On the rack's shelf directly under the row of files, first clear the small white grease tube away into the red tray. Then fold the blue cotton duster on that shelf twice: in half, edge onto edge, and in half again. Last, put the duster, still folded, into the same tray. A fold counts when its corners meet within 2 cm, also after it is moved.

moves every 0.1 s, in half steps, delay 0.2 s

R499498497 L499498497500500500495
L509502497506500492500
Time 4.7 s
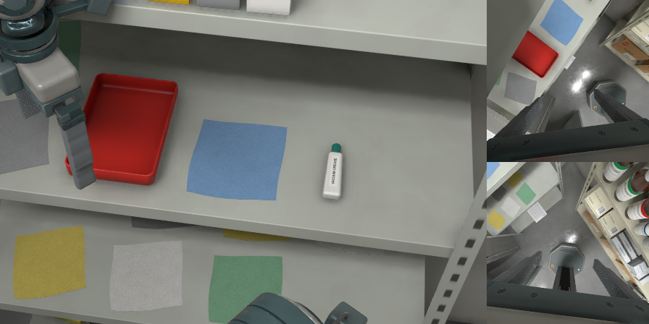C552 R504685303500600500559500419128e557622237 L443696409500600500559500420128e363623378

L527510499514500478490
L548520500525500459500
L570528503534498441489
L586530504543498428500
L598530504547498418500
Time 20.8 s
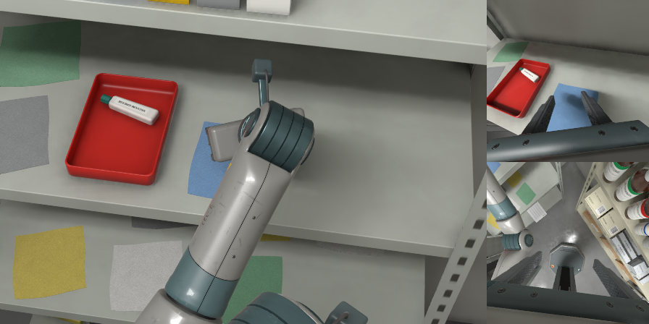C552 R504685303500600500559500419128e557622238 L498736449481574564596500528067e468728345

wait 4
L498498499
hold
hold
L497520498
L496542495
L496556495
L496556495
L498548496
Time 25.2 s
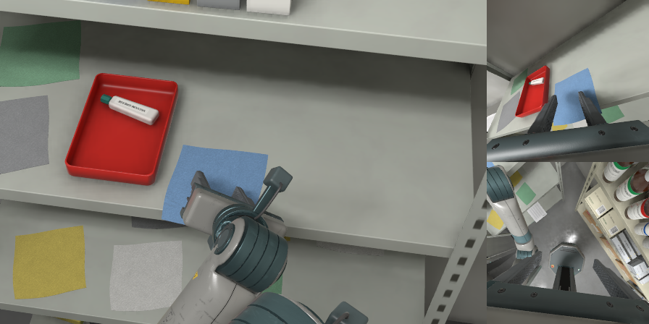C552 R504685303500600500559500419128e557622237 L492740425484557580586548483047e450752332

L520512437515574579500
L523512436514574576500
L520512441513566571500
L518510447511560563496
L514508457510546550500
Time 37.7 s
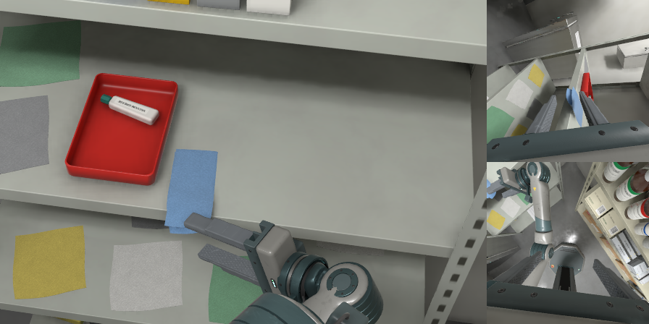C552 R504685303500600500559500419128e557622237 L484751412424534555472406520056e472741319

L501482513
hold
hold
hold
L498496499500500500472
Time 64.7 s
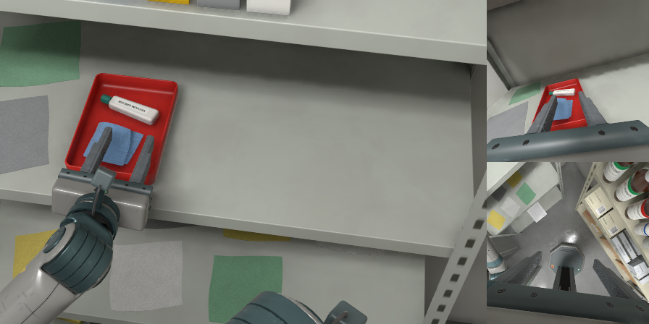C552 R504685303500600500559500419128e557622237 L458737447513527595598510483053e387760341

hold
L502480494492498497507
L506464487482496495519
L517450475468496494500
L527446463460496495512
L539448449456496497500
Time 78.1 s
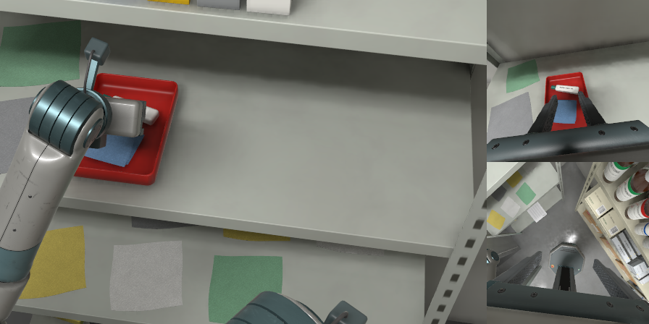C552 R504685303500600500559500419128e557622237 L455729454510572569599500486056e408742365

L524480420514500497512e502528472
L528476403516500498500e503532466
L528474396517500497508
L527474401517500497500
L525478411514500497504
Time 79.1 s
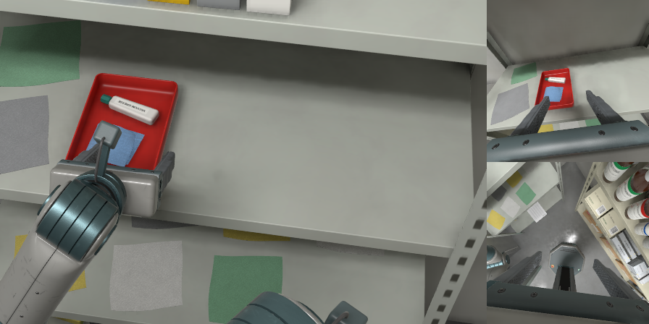C552 R504685303500600500559500419128e557622237 L463722426511559580599500486090e410751355

hold
hold
hold
hold
hold
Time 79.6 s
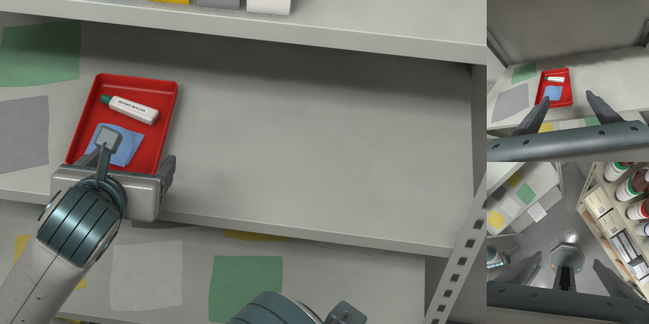C552 R504685303500600500559500419128e557622238 L463722425511559580599500486090e410752354

hold
hold
hold
hold
hold
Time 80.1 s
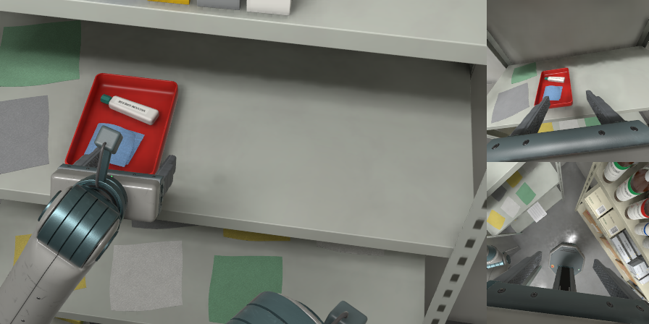C552 R504685303500600500559500419128e557622237 L464722425511559580599500486090e410752354

done
